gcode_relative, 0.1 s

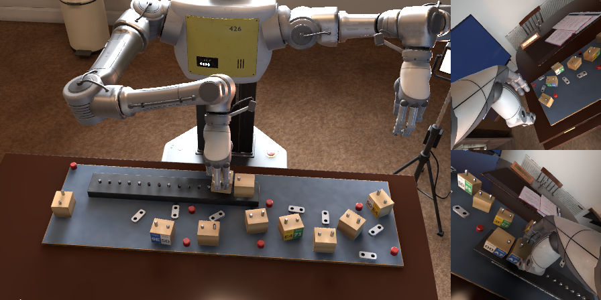R 560 37 86, 0 0 -100, 100 1 0, 37, tips 14 23 134, 26 77 135, 7 77 135, -11 47 61. L 493 460 256, 0 0 -100, -100 0 0, 52, tips 13 -16 134, 26 -85 135, 7 -85 135, -11 -43 72. Base. Camera 1442 102 1116, -69 -5 -72, -7 100 1

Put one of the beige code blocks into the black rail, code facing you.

T1 G91 G1 X-0.3 Y0.9 Z0.3 A1.0 B-0.4 C0.0 S22.9
T2 G91 G1 X0.0 Y0.0 Z0.0 A0.0 B0.0 C0.0 S52.6
